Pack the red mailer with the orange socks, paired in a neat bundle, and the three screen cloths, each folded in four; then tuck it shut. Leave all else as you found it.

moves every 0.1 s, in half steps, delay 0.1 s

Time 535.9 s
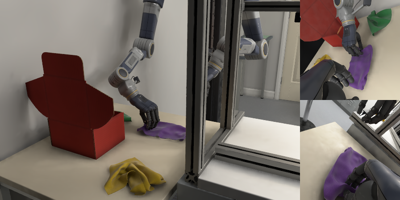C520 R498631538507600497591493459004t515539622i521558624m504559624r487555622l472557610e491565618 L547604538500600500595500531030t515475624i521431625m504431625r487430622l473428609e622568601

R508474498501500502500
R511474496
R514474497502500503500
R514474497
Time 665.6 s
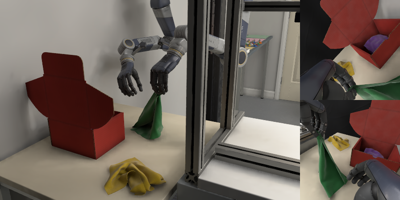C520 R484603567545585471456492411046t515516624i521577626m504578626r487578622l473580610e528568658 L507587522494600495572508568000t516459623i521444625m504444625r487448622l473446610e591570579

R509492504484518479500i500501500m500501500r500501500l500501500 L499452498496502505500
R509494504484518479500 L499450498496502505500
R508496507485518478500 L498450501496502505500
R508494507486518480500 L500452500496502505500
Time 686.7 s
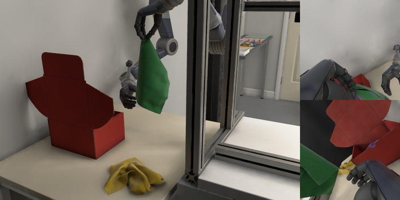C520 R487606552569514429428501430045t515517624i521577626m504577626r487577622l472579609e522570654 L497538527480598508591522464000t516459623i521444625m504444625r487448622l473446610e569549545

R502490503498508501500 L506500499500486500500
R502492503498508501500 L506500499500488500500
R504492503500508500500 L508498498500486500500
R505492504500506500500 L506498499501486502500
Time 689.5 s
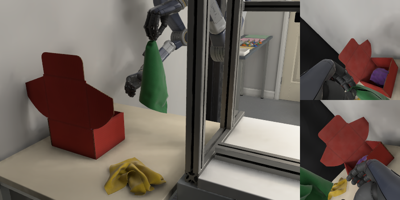C520 R488595554535514407406500465041t515519624i521575626m504575626r487575622l472578609e542561664 L504538521477597491591525535000t515459623i521444625m504444625r487448622l473446610e575559555

R504492503499508498500 L504500500500488500500
L503498501500492500500
R501498502
hold
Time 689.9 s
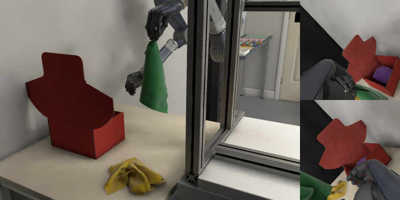C520 R488593554531514406405501469041t515519624i521575626m504575626r487575622l472578609e545559664 L504538520478597490587524543000t515459623i521444625m504444625r487448622l473446610e575559556

hold
hold
hold
hold
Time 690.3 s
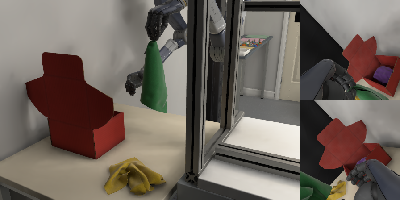C520 R488593554531514406405501469041t515519624i521575626m504575626r487575622l472578609e545559664 L504538520478597490587524543000t515459623i521444625m504444625r487448622l473446610e575559556

hold
hold
hold
hold
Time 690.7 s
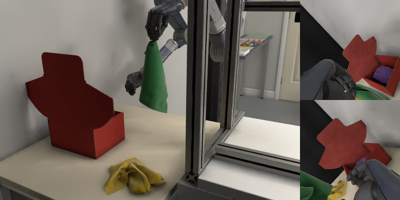C520 R488593554531514406405501469041t515519624i521575626m504575626r487575622l472578609e545559664 L504538520478597490587524543000t515459623i521444625m504444625r487448622l473446610e575559556

hold
hold
hold
hold
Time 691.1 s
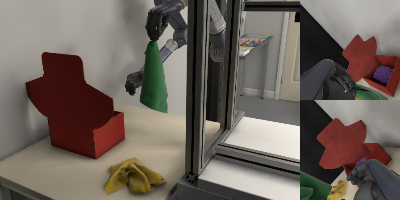C520 R488593554531514406405501469041t515519624i521575626m504575626r487575622l472578609e545559664 L504538520478597490587524543000t515459623i521444625m504444625r487448622l473446610e575559556

hold
hold
hold
hold
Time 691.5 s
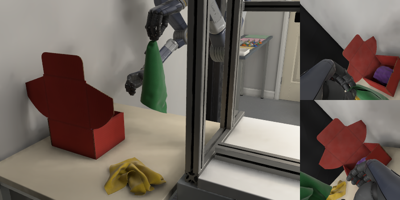C520 R488593554531514406405501469041t515519624i521575626m504575626r487575622l472578609e545559664 L504538520478597490587524543000t515459623i521444625m504444625r487448622l473446610e575559556

hold
hold
hold
hold
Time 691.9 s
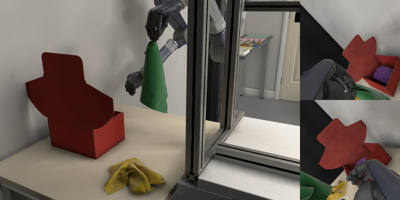C520 R488593554531514406405501469041t515519624i521575626m504575626r487575622l472578609e545559664 L504538520478597490587524543000t515459623i521444625m504444625r487448622l473446610e575559556

hold
hold
hold
hold
hold
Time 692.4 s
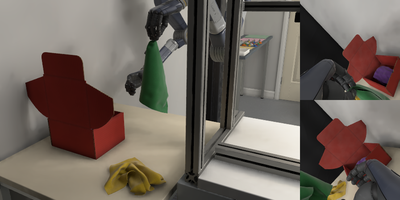C520 R488593554531514406405501469041t515519624i521575626m504575626r487575622l472578609e545559664 L504538520478597490587524543000t515459623i521444625m504444625r487448622l473446610e575559556

hold
hold
hold
R503502501 L503500501500494500500
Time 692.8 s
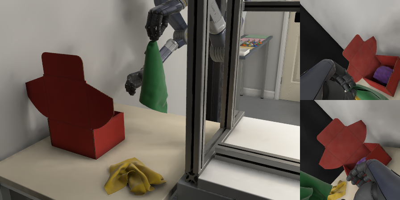C520 R488593554531514406405501469041t515519624i521575626m504575626r487575622l472578609e545559664 L504538520478597490587524543000t515459623i521444625m504444625r487448622l473446610e575559556

R503504501 L503498501500488500500
R502504499 L503498501498484501500
R502504499 L503498501498484501500
R502506499 L502498499500486500500
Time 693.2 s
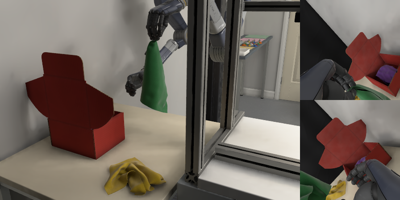C520 R489594554531513406405501469041t515519624i521575626m504575626r487575622l472578609e545559664 L505538520479597487583525550000t515459623i521444625m504444625r487448622l473446610e575560557

R504506500 L502498499500486500500
R504504500 L502498499500484500500
R503504498498500501500 L503498501498484501500
R502506499 L503498501497486499500
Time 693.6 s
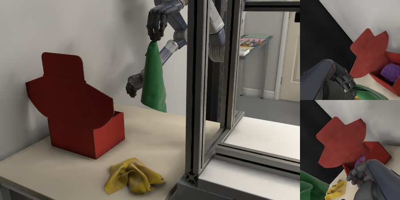C520 R489595553531513406405501469041t515519624i521575626m504575626r487575622l472578609e545560663 L505538519480597485576525560000t515459623i521444625m504444625r487448622l473446610e574560558

R503506501e492504502 L503498501499486498500
R504504500e491504505 L502498499500484500500
R503504498 L500498500498484501500
R502506499 L501498502500486500500
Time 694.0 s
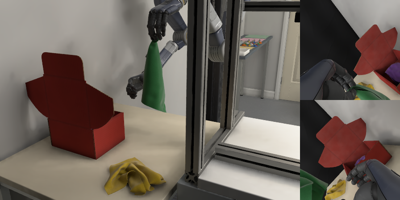C520 R490597553531513406405500469041t515519624i521575626m504575626r487575622l472578609e544560663 L505538519482597482569525568000t515459623i521444625m504444625r487448622l473446610e573560559

R503506501 L503498501500486500500
R504506500 L503498498498486501500
R503504498499500498500 L502498499498486501500
R502504499 L503498501500484500500
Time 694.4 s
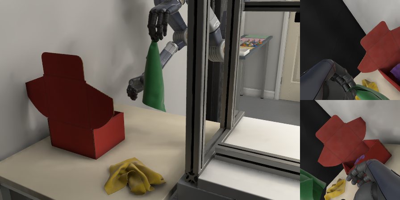C520 R490598552531513406405500469041t515519624i521575626m504575626r487575622l472578609e544560662 L505538518484597480561526575000t515459623i521444625m504444625r487448622l473446610e572559559

R502504499 L503498501500484500500
R503506498498500501500 L502498499500486500500
R503506498 L502498499500486500500
R503504501 L502498499499484498500
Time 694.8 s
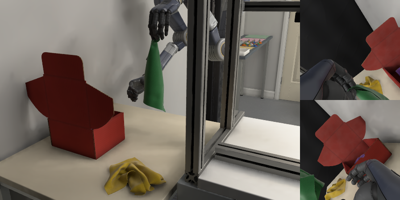C520 R490600552531512406405500469041t515519624i521575626m504575626r487575622l472578609e544561661 L506537518486597478552526581000t515459623i521444625m504444625r487448622l473446610e570559560

R503504501e493504504 L503498501498484501500
R504506500e492504502 L503498501498486501500
R503506498 L503498501500486500500
R503504498 L502498499500486500500
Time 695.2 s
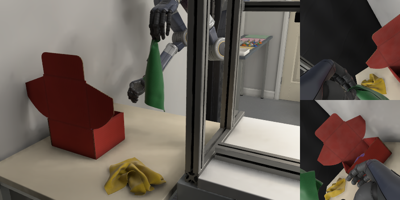C520 R491601551531512406405500469041t515519624i521575626m504575626r487575622l472578609e543561661 L506537517488596476543527586000t515459623i521444625m504444625r487448622l473446610e568558560

R502504499 L502498499500484500500
R503506501 L502498499500484500500
R504506500 L503498501498486501500
R503504498497500499500 L503498501497486499500
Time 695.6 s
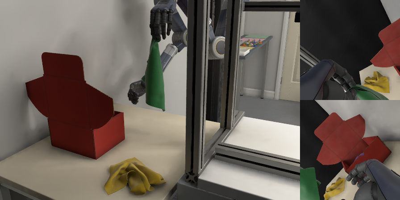C520 R491602551531512406405500469041t515519624i521575626m504575626r487575622l472578609e543562660 L506537516491596475532527591000t515459623i521444625m504444625r487448622l473446610e566557560

R503504498 L502498499499484498500
R502504499 L502498499500484500500
R502506499 L502500499500486500500
R504506500 L502498499498486501500
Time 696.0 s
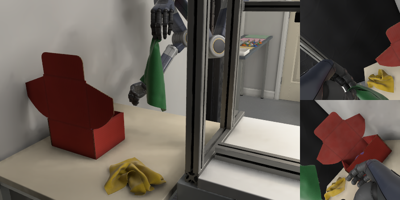C520 R492603550531511405405500469041t515519624i521575626m504575626r487575622l472578609e543562659 L506537516494596474522527594000t515459623i521444625m504444625r487448622l473446610e564556560

R504504500 L502498499498486501500
R503504498 L503498501500486500500
R503504498 L503498501500484500500
R503506501 L502498499500484500500
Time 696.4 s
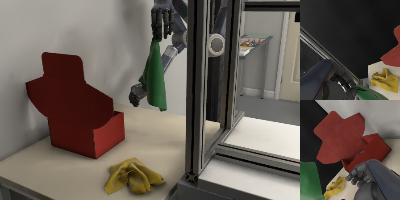C520 R492605549531511405405500469041t515519624i521575626m504575626r487575622l472578609e543562658 L507537515497596473511528595000t515459623i521444625m504444625r487448622l473446610e562554560

R503504501 L502498499500486500500
R502502499
hold
hold
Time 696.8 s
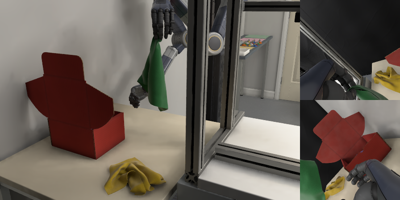C520 R492606549531511405405500469041t515519624i521575626m504575626r487575622l472578609e542563657 L507537515499596473504527596000t515459623i521444625m504444625r487448622l473446610e560553560

hold
hold
hold
hold
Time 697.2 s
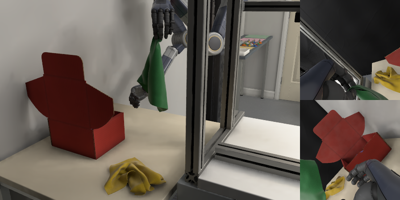C520 R492606549531511405405500469041t515519624i521575626m504575626r487575622l472578609e542563657 L507537515499596473504527596000t515459623i521444625m504444625r487448622l473446610e560553560

hold
hold
hold
hold
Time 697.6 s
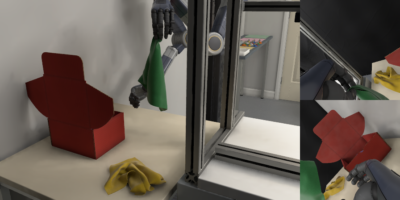C520 R492606549531511405405500469041t515519624i521575626m504575626r487575622l472578609e542563657 L507537515499596473504527596000t515459623i521444625m504444625r487448622l473446610e560553560

hold
R512502498
R521504493500498500500e497502502
R525504491e495502503 L503498501
R525504491498498501500
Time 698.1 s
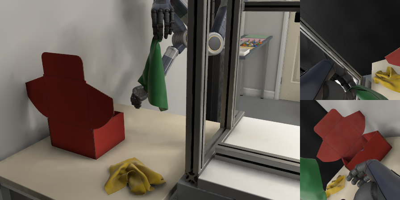C520 R495606548531511406405500469041t515519624i521575626m504575626r487575622l472578609e542563657 L507537515499596473504527596000t515459623i521444625m504444625r487448622l473446610e560553560

R526504492
R523504492500498500500e497502499
R525504491e493504504
R523506492500498500500e494502501
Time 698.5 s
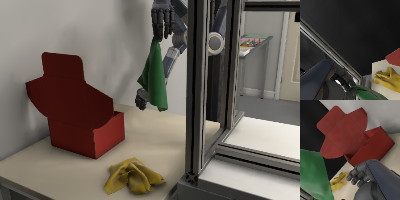C520 R500607546532510406405500467041t515519624i521575626m504575626r487575622l472578609e543563657 L507537515499596473504527596000t515459623i521444625m504444625r487448622l473446610e560553560

R524506493
R521504493500498500500
R516502496
R506500499
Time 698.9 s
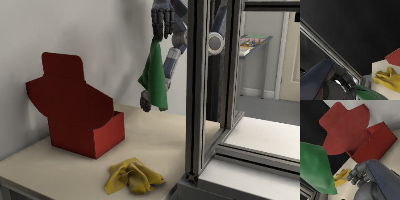C520 R504609544534510406406500466041t515519624i521575626m504575626r487575622l472578609e542563656 L507537515499596473504527596000t515459623i521444625m504444625r487448622l473446610e560553560

hold
hold
hold
hold
R498498492499490498500t500501500i500499500m500499500r500499500l500499500
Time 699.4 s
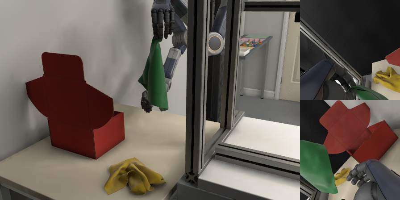C520 R505609544534510407406500466041t515519624i521575626m504575626r487575622l472578609e543563656 L507537515499596473504527596000t515459623i521444625m504444625r487448622l473446610e560553560

R493496483497482499500r500498500l500498500e462518498
R490494478498480501500t500505499i500496499m500498499e454520496
R490494478500478500500t500501500i500499500m500499500l500498500e448520497
R493494479499478498500t500504500i500497500m500498500e442520496
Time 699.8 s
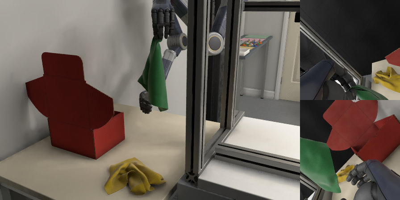C520 R504608540545509411411500454036t515522624i521572625m504573625r487573622l472576609e536566656 L507537515499596473504527596000t515459623i521444625m504444625r487448622l473446610e560553560

R494494481497480499500t500500501i500499500r500499500
R503496480498488501500t500504500i500498500
R510496481500496500500t500501500r500498500l500498501
R513498483t500499500m500499500
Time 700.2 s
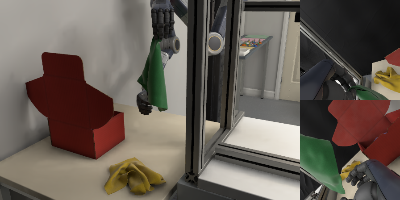C520 R504607535556508417417500444032t515524625i521571625m504572625r487572622l472575609e525569654 L507537515499596473504527596000t515459623i521444625m504444625r487448622l473446610e560553560

R513496481t500499500m500498500l500498500
R513496481r500499500
R514496480t500501500m500499500r500499500l500499500
R513498481i500499500m500499500r500499500
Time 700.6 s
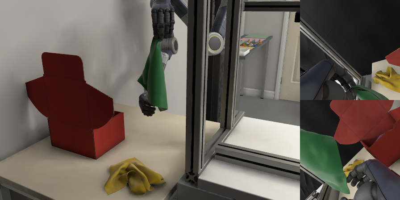C520 R507607531556508417417500444032t515523625i521570625m504570625r487571622l472572609e523570653 L507537515499596473504527596000t515459623i521444625m504444625r487448622l473446610e560553560

R512498484
R508498491
hold
hold
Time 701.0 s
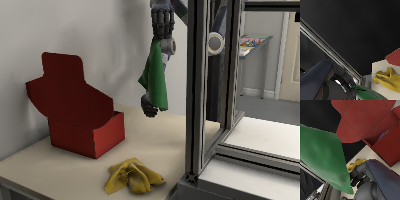C520 R508607528556508417417501444030t515524625i521569625m504569625r487570622l472572609e520571651 L507537515499596473504527596000t515459623i521444625m504444625r487448622l473446610e560553560

Rt500503500i500497500m500497500r500497500l500497500
Rt500505499i500498500m500499500
Rt500503500i500498500m500498500
Rt500504500i500498500
Rt499502500i500497500m500497500r500497500l500497500
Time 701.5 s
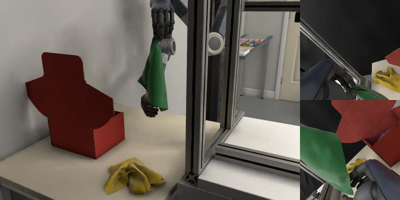C520 R508607528556508417417500444024t516528624i521567625m504567625r487567622l472569609e520571651 L507537515499596473504527596000t515459623i521444625m504444625r487448622l473446610e560553560

Rt500502500m500499500
Rt500507498i500496499m500497499r500497500
Rt500501500i500499500m500499500
Rt500504499i500498500m500499500r500495500l500495500
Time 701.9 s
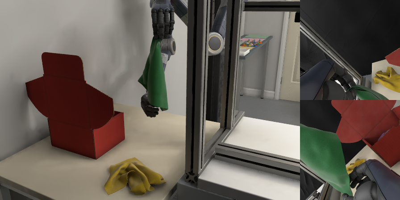C520 R508607528556508417417500444016t515533624i521563625m504565625r487564622l472567609e520571651 L507537515499596473504527596000t515459623i521444625m504444625r487448622l473446610e560553560

Rt500498501m500499501r500496500
Rt500502500m500499500r500496500l501496500
Rt500500501i500498500m500497500r501500500l501500500
Rt500502500m500499500r500498500l500498500
Rt500506498i500496499m500498499r500497500l500497500
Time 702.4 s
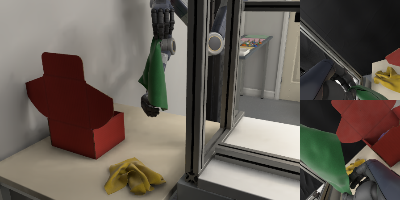C520 R508607528556508417417500444013t515533624i521561625m504562625r488560622l473562609e520571651 L507537515499596473504527596000t515459623i521444625m504444625r487448622l473446610e560553560

Rt500501500i500499500m500499500
Rt500504499i500498500m500498500r500498500l500498500
Rt500497501i500502500m500501500
Rt500503499i500498499m500499499r500499500l500499500
Rt500506498i500496499m500498499r500499500l500499500
hold
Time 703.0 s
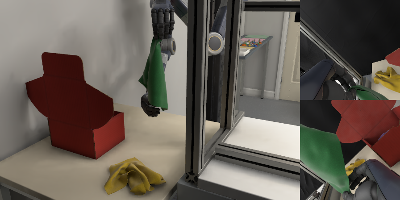C520 R508607528556508417417500444009t515536624i521559625m504561625r488556622l472558610e520571651 L507537515499596473504527596000t515459623i521444625m504444625r487448622l473446610e560553560

Ri500498500
hold
hold
Rr500499500l500499500
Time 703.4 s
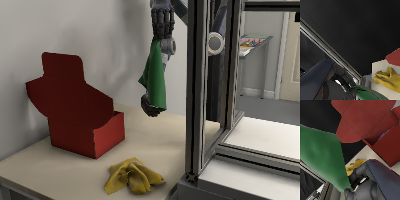C520 R508607528556508417417500444001t515541622i521556624m504559624r488556622l472558609e520571651 L507537515499596473504527596000t515459623i521444625m504444625r487448622l473446610e560553560

hold
hold
R496486505507494508500 L514514504502504503500
R486474508513490515500 L526532506506508506500
R482468508516488516500 L533538506507510508500
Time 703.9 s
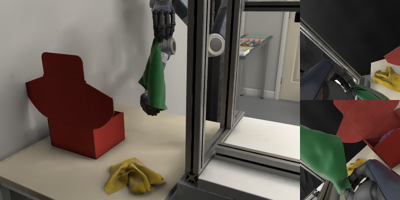C520 R507605528558513419419499442001t515542622i521556624m504559624r488555622l472557609e521570652 L508539515497596474506526596000t515459623i521444625m504444625r487448622l473446610e562554560

R481468506516488516500 L533536506507512508500
R481468506514488517500 L532536507508512507500
R481470506514490517500 L531536506508512507500
R482470505517490518500 L531538506507512505500
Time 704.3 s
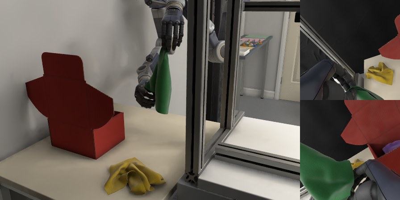C520 R503599530562529427424496435001t515542622i521556624m504559624r488555622l472557609e520570655 L515548517490597480513521597000t515459623i521444625m504444625r487448622l473446610e572562565

R482470505517488518500 L531538506506510506500
R482470508516488516500 L531538506507510508500
R481472506516488516500 L531536506508512507500
R482472505517488518500 L531536506507512505500
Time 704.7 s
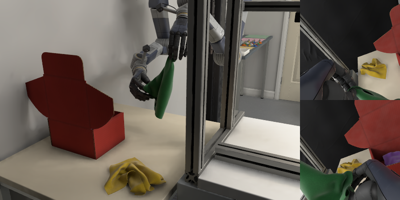C520 R499593531562546437431495428001t515542622i521556624m504559624r488555622l472557609e518570654 L521556518484598486520517597000t515459623i521444625m504444625r487448622l473446610e582567571

R482470505515488519500 L529538507507510508500
R488464502512486521500 L525540507509508511500
R494460497511484524500 L522542506509506516500
R497458495510484526500 L520544507510504517500
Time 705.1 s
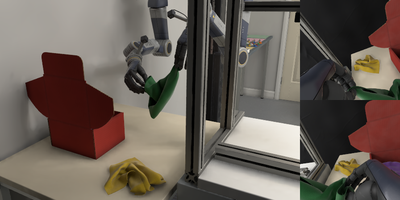C520 R495587532560561448439493421001t515542622i521556624m504559624r488555622l472557609e514571650 L526565519476597494526513596000t515459623i521444625m504444625r487448622l473446610e592571580

R496458493509484527500 L518544508510504517500
R494458494509484525500 L518542508510504517500
R495458496509484525500i500498499 L520544507510502517500
R497458495509484525500 L518544508509502516500
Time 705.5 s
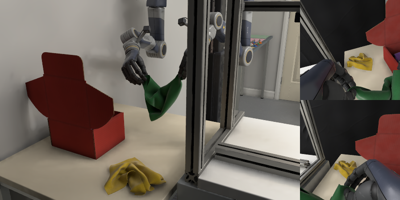C520 R494578531552575460450488414001t515542622i521556625m504559624r488555622l472557609e507572643 L530574521463593502528509596000t515459623i521444625m504444625r487448622l473446610e601572591

R497458495509484525500 L519544505509504516500
R497458495508484526500 L519544505510504517500
R497458495509484527500 L518544508510504517500
R497458495510484526500 L518544508510504517500
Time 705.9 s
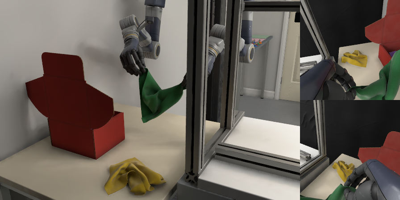C520 R492570530540587471464486408001t515542622i521556624m504559624r488555622l472557609e499571635 L533584522452587510529506595000t515459623i521444625m504444625r487448622l473446610e607571601

R499460494509484525500 L518542508510502517500
R501466493505484520500 L517532509507500517500t501500500i500501500r500499500l500498500
R505470493498484517500 L512518509507496517500t500506501i500497500m500496500r500493500l500495500
R508472493497484515500e474488478 L512512509507494517500t500509502i500495501m500495501r500492500l499492500
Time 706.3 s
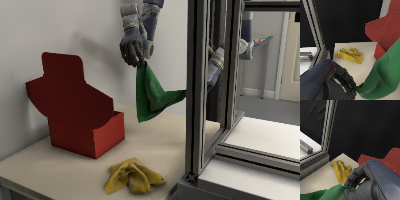C520 R491562528527594479477485404001t515542622i521556624m504559624r488555622l472557609e491567625 L536592524442580516530503595001t515459623i521444625m504444625r487447622l473445610e609569608

R509472492498486517500e474486478 L511512512507494517500i500494501m500495501r500492500l500494499
R507472492498486517500 L510512510506494515500t500508501i500493500m500494500r500492500l500491500
R508472493497486515500 L512512509506494515500t500504500i500497500m500497500r500496500l500495500
R508474493497486515500 L510512510507496517500t500508500i500493500m500493500r500492500l500491500
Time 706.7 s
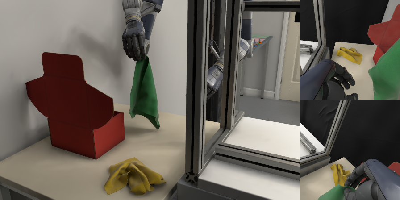C520 R493556526518596480490481402001t515542622i521556624m504559624r488555622l472557609e486564620 L538594525432571516525502597017t515469625i521437625m504437625r487436622l473435609e611567613

R508474493497486515500 L511512512507496517500t500503500i500497500m500497500r500497500l500497500
R506480494497484511500 L516510516505492518500t500506500i500494500m500494500r500494500l500494500
R505486497495484507500 L521506525505490520500t500503500i500498500m500497500r500498500l500497500
R503490498495484507500 L525504527503492521500t500505500i500495500m500495500r500495500l500495500
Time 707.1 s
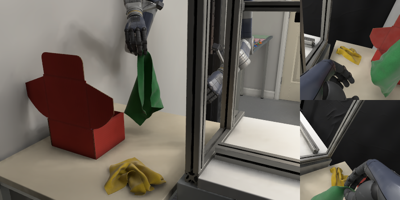C520 R494552524511597479504479402001t515542622i521556624m504559624r488555622l472557609e482562616 L540596528422561516520500598029t515475624i521431625m504431625r487430622l472429609e613565618

R505490497497484506500 L525504527502492520500i500497500r500497500
R505490497497486506500 L522506527504490519500t500505500i500495500m500496500r500495500l500496500
R505490497497486506500 L522506527505490520500
R505492497497484506500 L524504526503492521500t500504500i500496500m500496500r500496500l500496500
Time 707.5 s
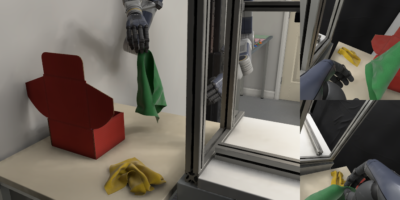C520 R495550523508597478516477404001t515542622i521556624m504559624r488555622l472557609e481560615 L545597534413548512513500599039t515480624i521426625m504426625r487426622l472424609e616561626

R503492498497484506500 L521504525502492520500
R502494499 L513502515502494512500
L504500507
hold
